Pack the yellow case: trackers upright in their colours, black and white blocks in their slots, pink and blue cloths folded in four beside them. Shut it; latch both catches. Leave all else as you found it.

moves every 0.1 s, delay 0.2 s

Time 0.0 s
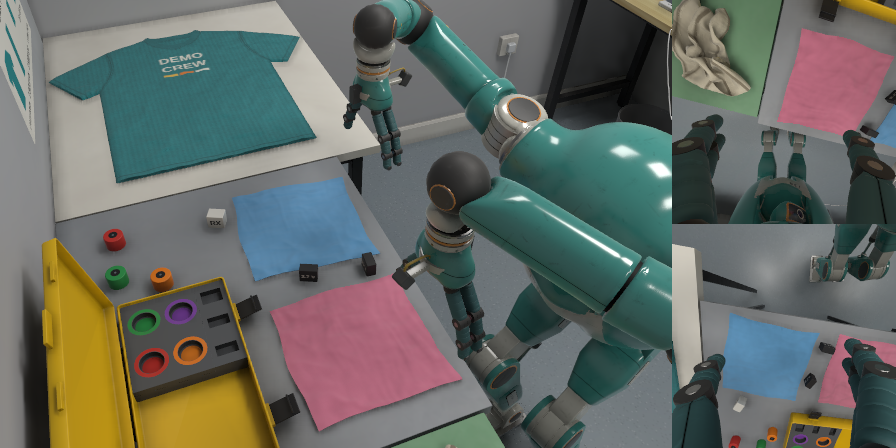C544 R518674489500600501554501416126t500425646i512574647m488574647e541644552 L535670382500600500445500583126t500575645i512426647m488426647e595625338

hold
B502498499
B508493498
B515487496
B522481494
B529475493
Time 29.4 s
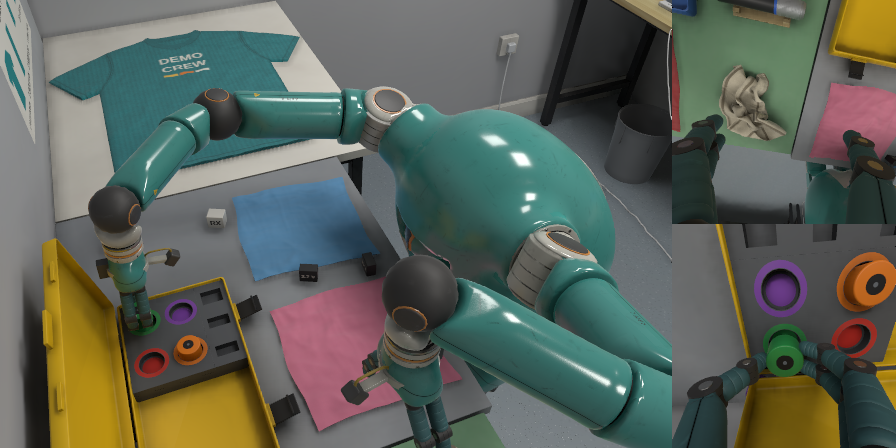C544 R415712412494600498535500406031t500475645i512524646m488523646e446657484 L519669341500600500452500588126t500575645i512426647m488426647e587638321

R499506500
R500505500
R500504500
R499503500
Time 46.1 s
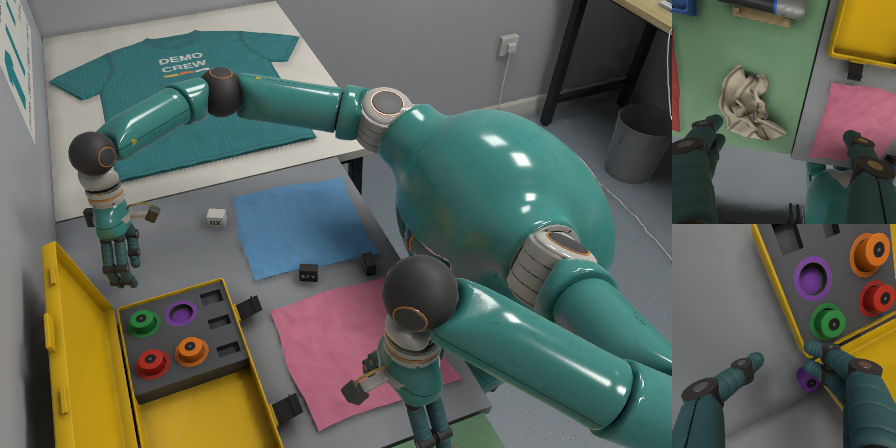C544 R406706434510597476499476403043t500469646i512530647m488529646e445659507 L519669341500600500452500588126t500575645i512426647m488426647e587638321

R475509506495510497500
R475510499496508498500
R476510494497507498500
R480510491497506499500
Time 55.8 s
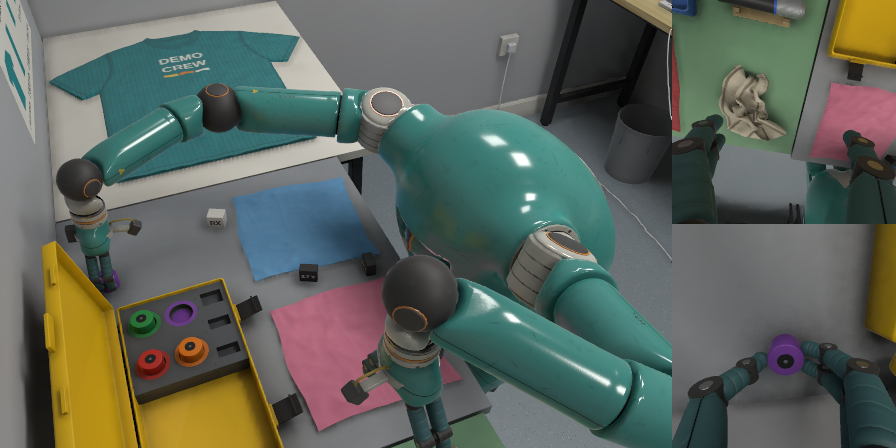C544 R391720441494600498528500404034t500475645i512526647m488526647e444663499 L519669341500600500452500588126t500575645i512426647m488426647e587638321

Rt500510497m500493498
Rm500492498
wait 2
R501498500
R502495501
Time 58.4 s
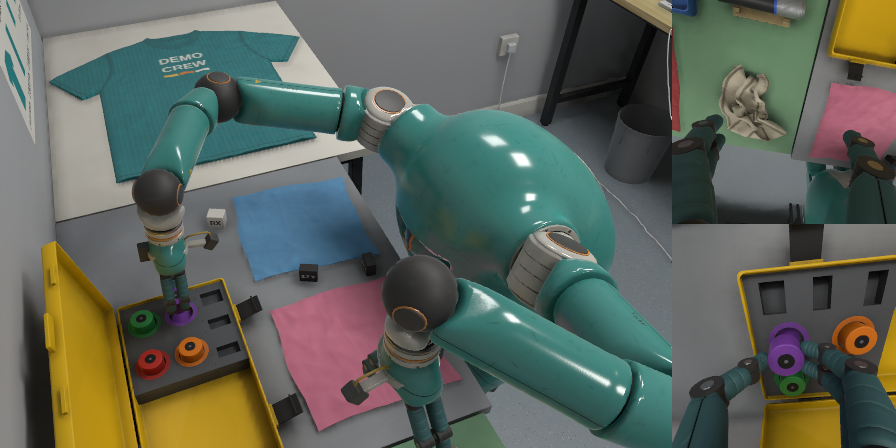C544 R431708418493600498535501406032t500476645i512525647m488525646e445655494 L519669341500600500452500588126t500575645i512426647m488426647e587638321

R500502499
hold
Rt500514496i500489497m500490497
hold
Rt500514495m500489497
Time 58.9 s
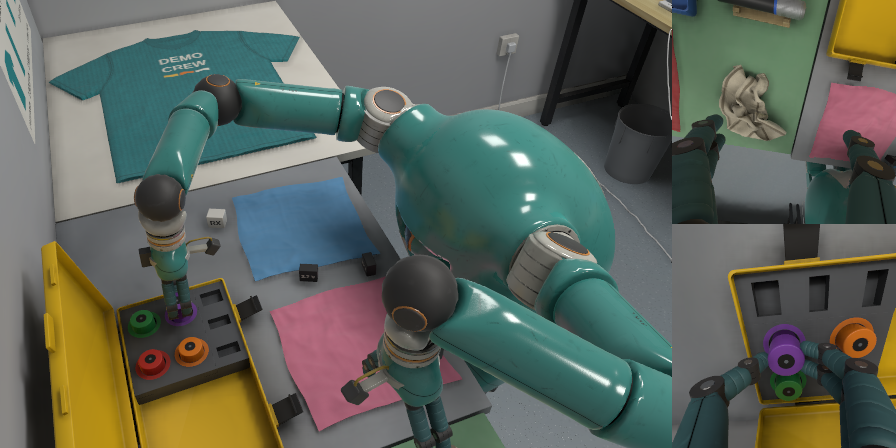C544 R431710418493600497535500406031t500476645i512525646m488525646e445655494 L519669341500600500452500588126t500575645i512426647m488426647e587638321

hold
R500501501
R500503501
R499505501
R499505500
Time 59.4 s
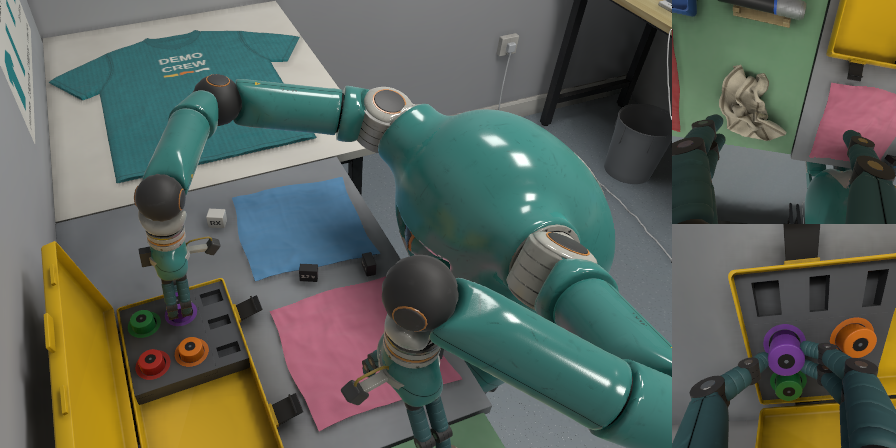C544 R431710418493600497535500406031t500477645i512525646m488525646e445655494 L519669341500600500452500588126t500575645i512426647m488426647e587638321

R500506500
R500506500
R500506500
R500506500
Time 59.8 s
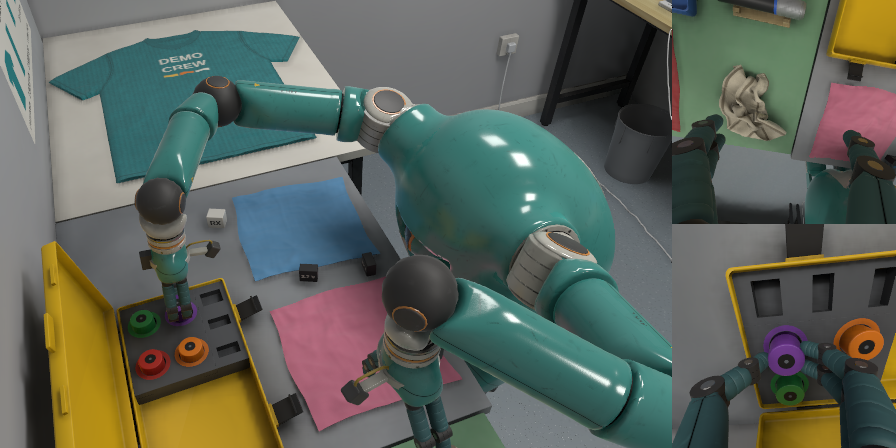C544 R431712418494600497535500406031t500477645i512525647m488525646e445657494 L520669341500600500452500588126t500575645i512426647m488426647e587638321

R500506500
R500503500
L500500500
hold
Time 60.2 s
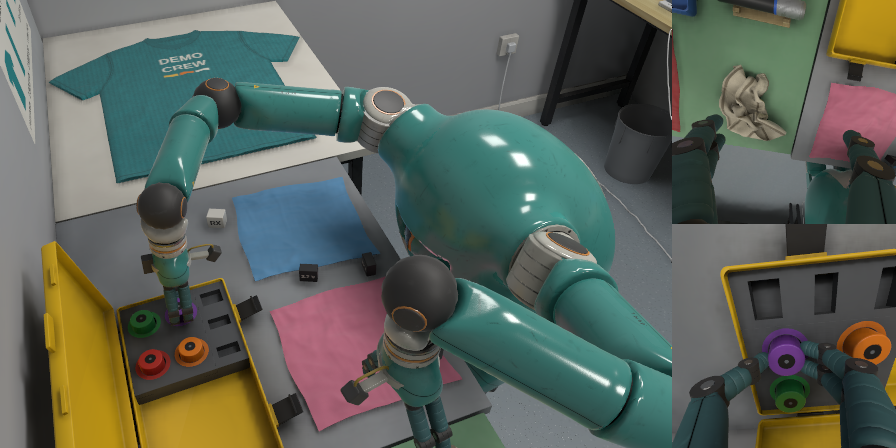C544 R431715418494600497535500406031t500477645i512525647m488525646e444658495 L519670341500600500452500588126t500575645i512426647m488426647e587638321

hold
Rt500507498i500494498m500494498
Rt500499500i500499500m500499500
Rt500499500i500501500m500501500
Rt500498500i500503500m500503500
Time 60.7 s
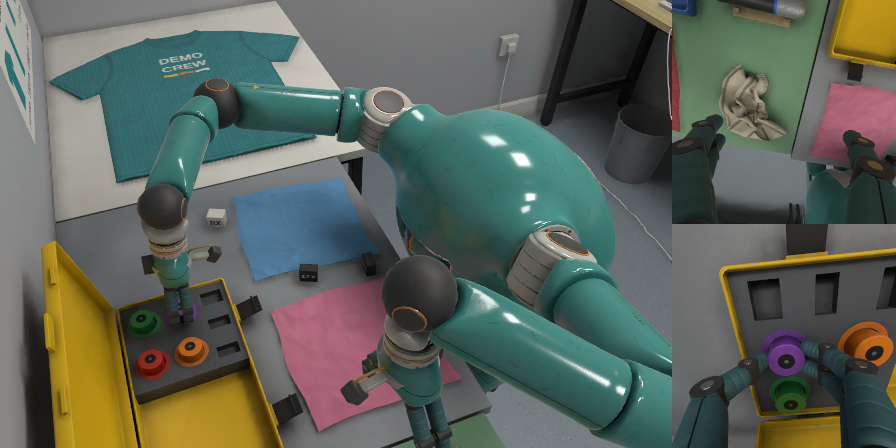C544 R431715418494600497535500406033t500476645i512525646m488525646e444658495 L519670341500600500452500588126t500575645i512426647m488426647e587638321

Rt500497500i500504500m500504500
Rt500492500i500507500m500507500
Ri500505500m500505500
Ri500503500
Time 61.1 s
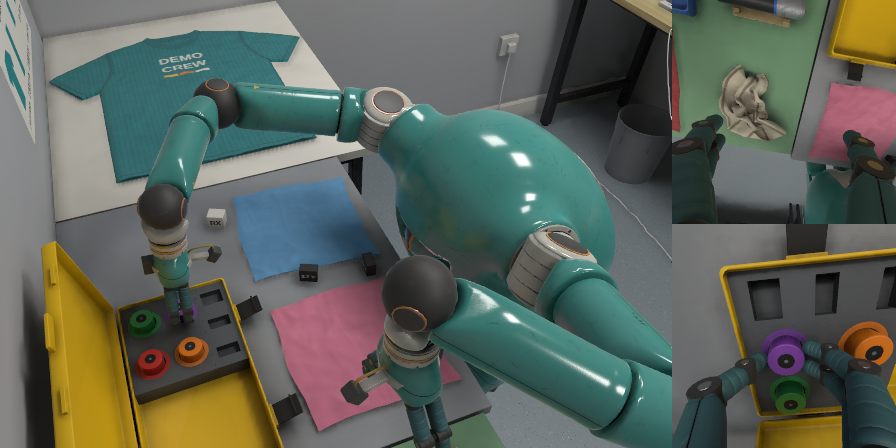C544 R431715418494600497535500406041t500471645i512530647m488529646e444658495 L519670341500600500452500588126t500575645i512426647m488426647e587638321

hold
hold
R500501500
hold
hold
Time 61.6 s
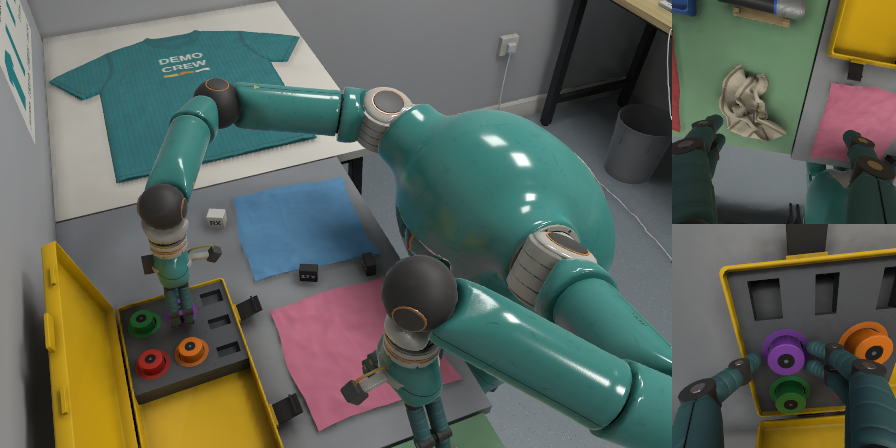C544 R431715418493600497535500406049t500466645i512532647m488532646e444658495 L519670341500600500452500588126t500575645i512426647m488426647e587638321

hold
R500498500t500502500i500498500m500499500
R500495500t500506499i500496499m500496500
R500491500t500502500i500498500m500499500
R500489501t500499500i500500501
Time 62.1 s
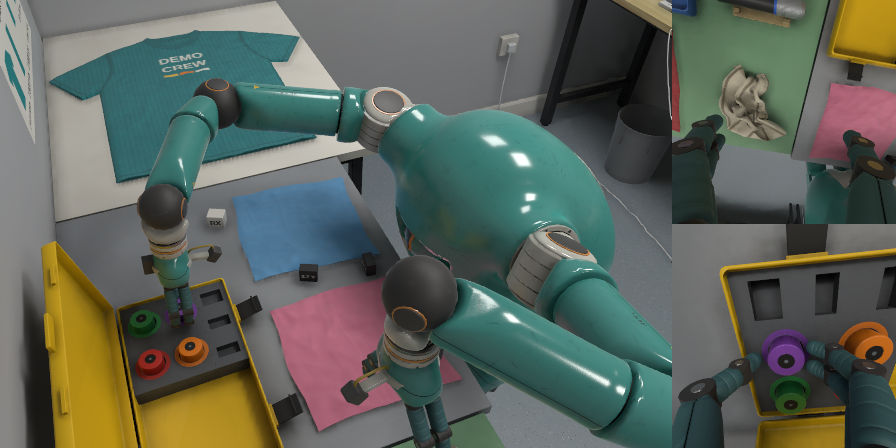C544 R431714418493600497535500406046t500468645i512531646m488531646e445657495 L519670341500600500452500588126t500575645i512426647m488426647e587638321

R499487502i500501500
R498486504500501500500
R495488510500503500500
R492491517500504500500
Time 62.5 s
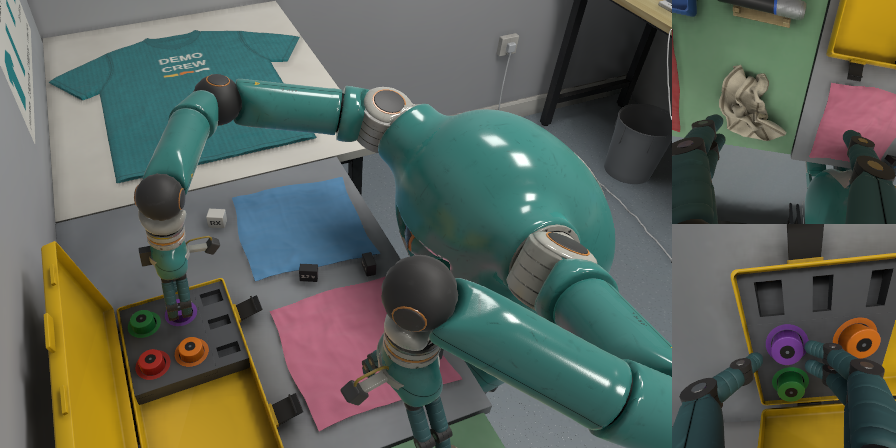C544 R431708419493600497535500406046t500468645i512531646m488531646e445655495 L519670341500600500452500588126t500575645i512426647m488426647e587638321

R489495526500506499500
R486498533500507499500
R484500536500508499500
R484500537500509499500e505496532
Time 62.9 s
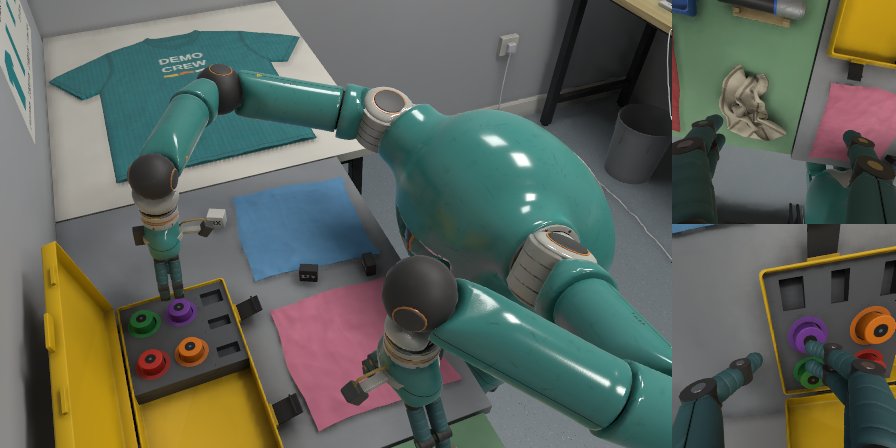C544 R426706430494600498527499404046t500468645i512531646m488531646e445654505 L519670341500600500452500588126t500575645i512426647m488426647e587638321

R484500537500509500500
R484500537500509500500
R484500537500509499500
R483500537500508499500
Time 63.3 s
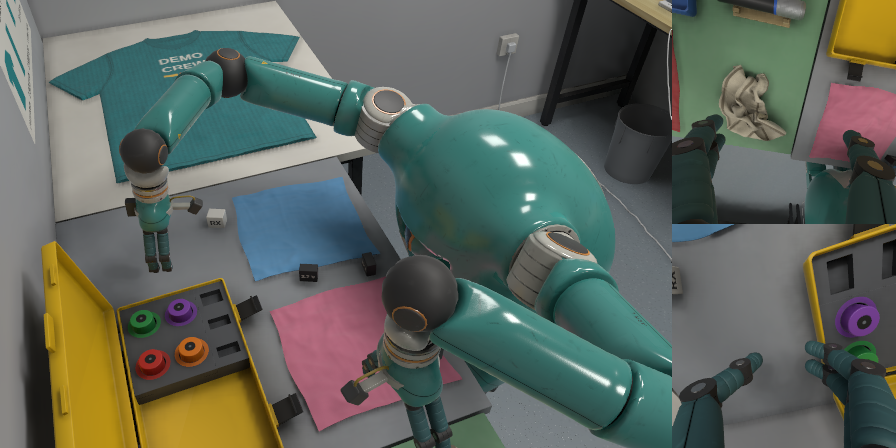C544 R419706446494600498513499401046t500468645i512531646m488531646e448653518 L519670341500600500452500588126t500575645i512426647m488426647e587638321

R483500537500508500500
R484500536500509500500
R486500533500508500500
R488500528500506499500
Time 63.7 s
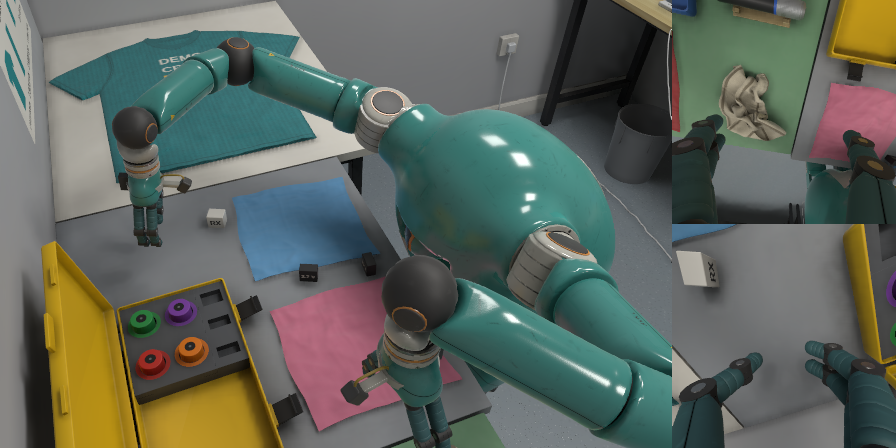C544 R412706462495600498500498400046t500468645i512531646m488531646e451653529 L519670341500600500452500588126t500575645i512426647m488426647e587638321

R491500519500504499500
R494500512500503500500
R497500506
hold
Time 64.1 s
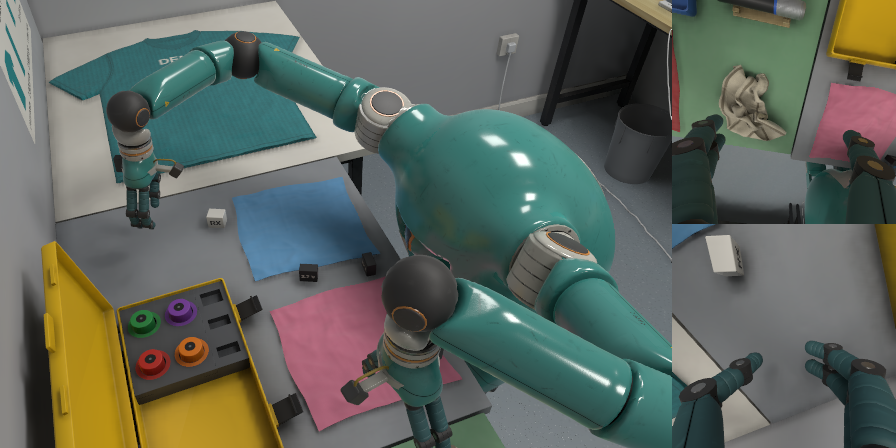C544 R408706471496600498493498400046t500468645i512531646m488531646e454653534 L519670341500600500452500588126t500575645i512426647m488426647e587638321

hold
B499500500
B491501500
B476502500
B461503500
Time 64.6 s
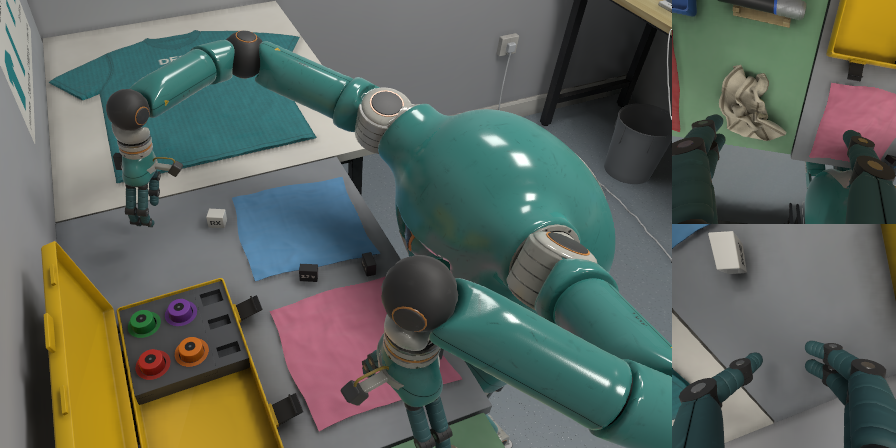C544 R408706472496600498493498400046t500468645i512531646m488531646e455653535 L520670342500600500452500588126t500575645i512426647m488426647e588638321

B451503500
B447503500
B450503501
B460503501
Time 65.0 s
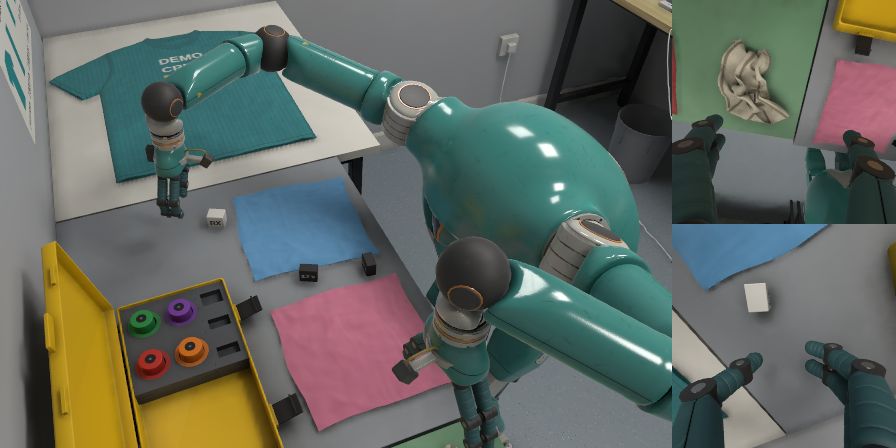C544 R427706480495600498493498400046t500468645i512531646m488531646e473653543 L539669350500600500452500588126t500575645i512426647m488426647e606638329

B473502500
hold
hold
hold
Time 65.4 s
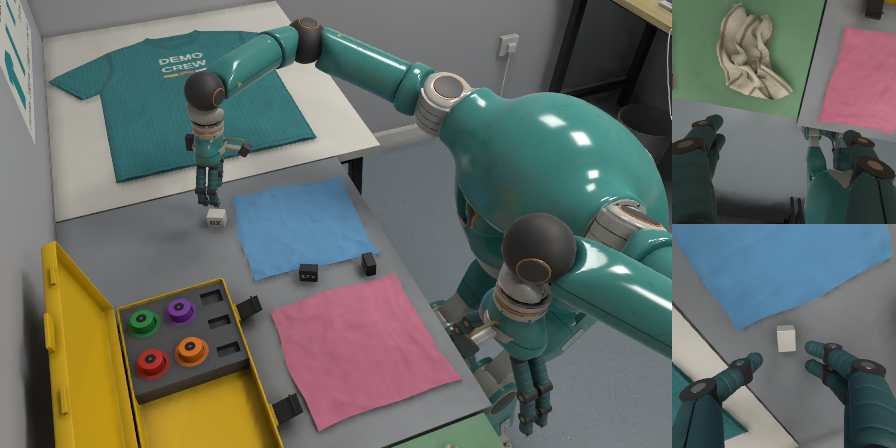C544 R439705486495600498493498400046t500468645i512531646m488531646e485653548 L551669356499600500452500588126t500575645i512426647m488426647e618638335

hold
hold
hold
hold
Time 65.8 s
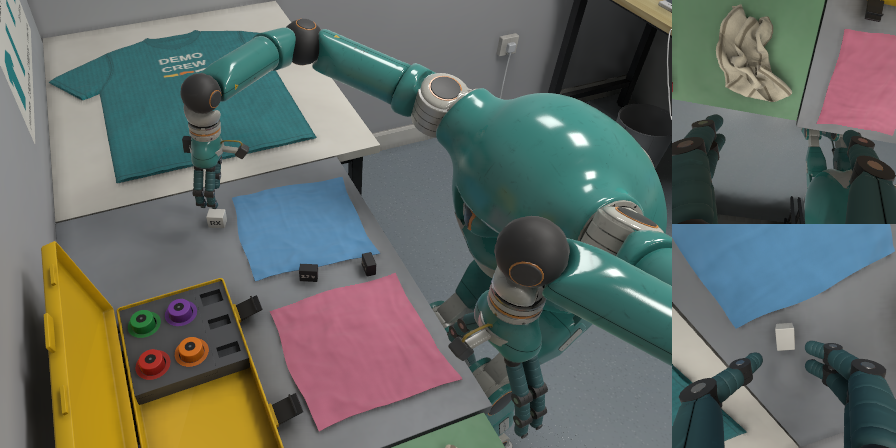C544 R438706485495600498493498400046t500468645i512531646m488531646e484653548 L550669355500600500452500588126t500575645i512426647m488426647e617638334

R500503500
R500505500t500503500i500498500m500498500
R500509500t500502500i500499500
R500513499501500499500t500504500i500497500m500497500
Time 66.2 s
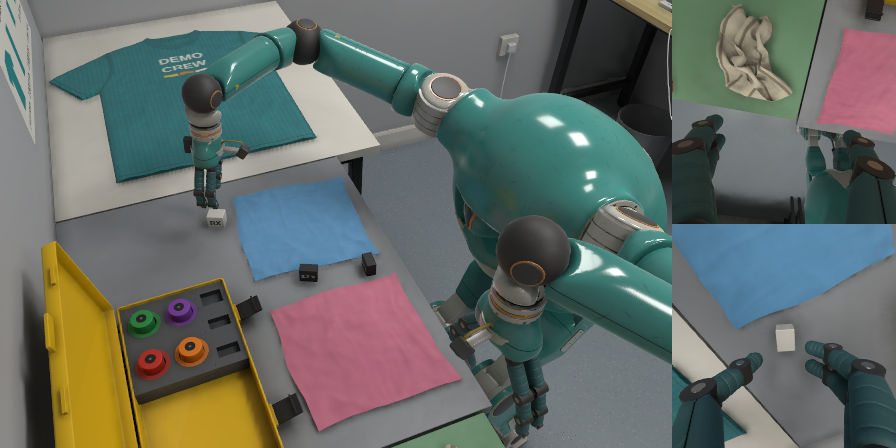C544 R438707485495600498493498400045t500468645i512530646m488531646e484654548 L550670355500600500452500588126t500575645i512426647m488426647e617638334

R500516499t500500501i500500501m500499500
R499517499501500500500t500499500
R499517499501500500500i500501500m500501500
R500515499
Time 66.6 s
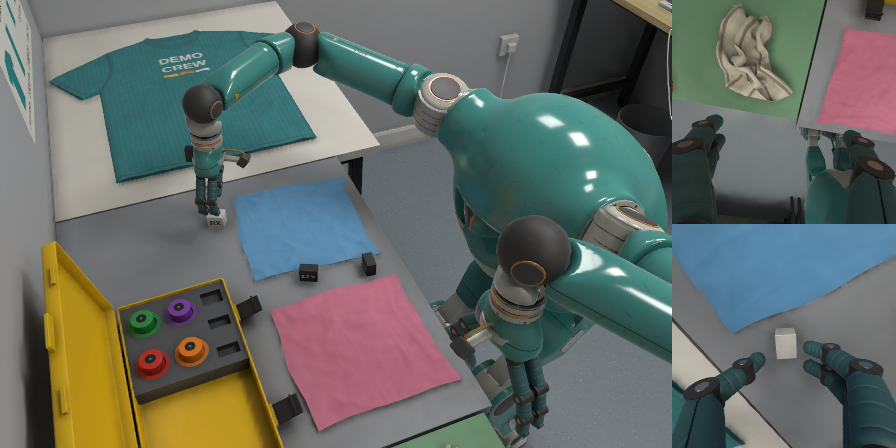C544 R438713485496600500493499400042t500470646i512530647m488529646e483656547 L550670355500600500452500588126t500575645i512426647m488426647e617638334

R500512499
R500510500
R500507500
R500504500
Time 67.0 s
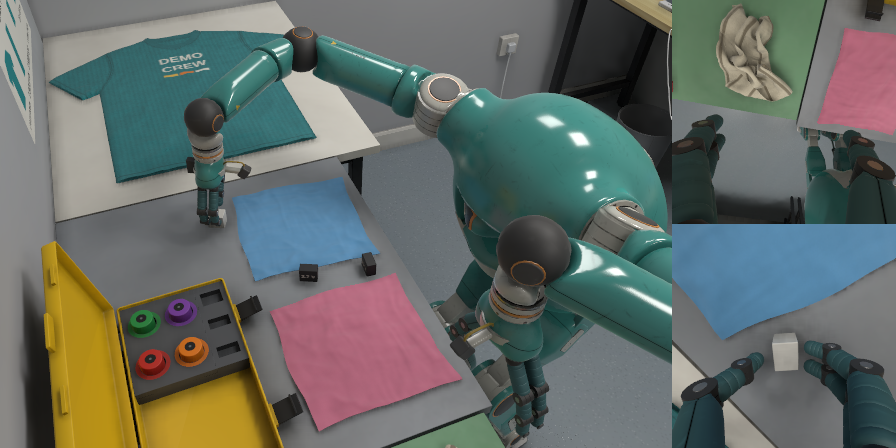C544 R438719485496600500493500400043t500469645i512530647m488530646e483658547 L550670355500600500452500588126t500575645i512426647m488426647e617638334

R500502500
hold
hold
hold
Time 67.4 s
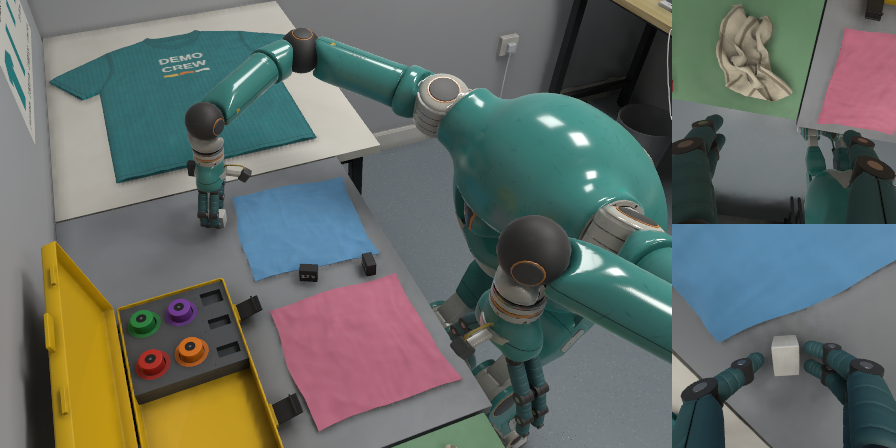C544 R438720485496600500493500400044t500469645i512530646m488530646e483658547 L550670355500600500452500588126t500575645i512426647m488426647e617638334

Rt500505500i500495500m500496500
hold
Ri500495500m500496500
Rt500505500i500495500m500496500
Ri500495500m500496500
Rt500504500i500495500m500496500
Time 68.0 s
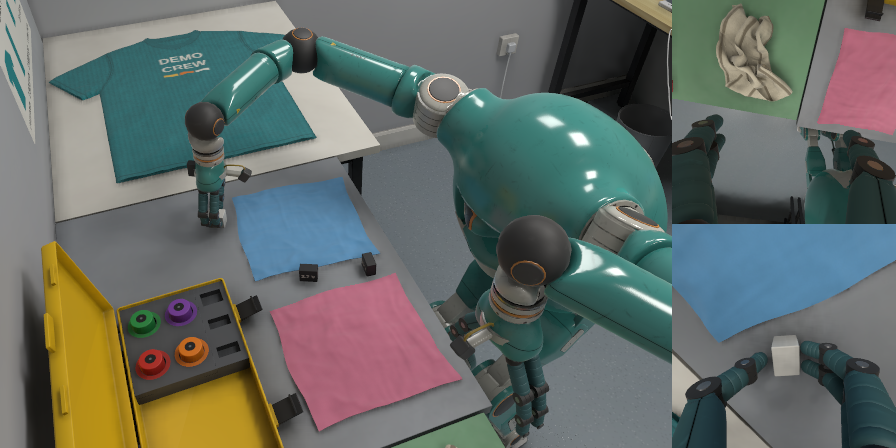C544 R438720485496600500493500400034t500474645i512525646m488526646e483658547 L550670355500600500452500588126t500575645i512426647m488426647e617638334

Rt500504500i500495500m500496500
Rt500504500i500495500m500496500
Rt500499500i500501500m500499500
Rt500505498i500496498m500497499
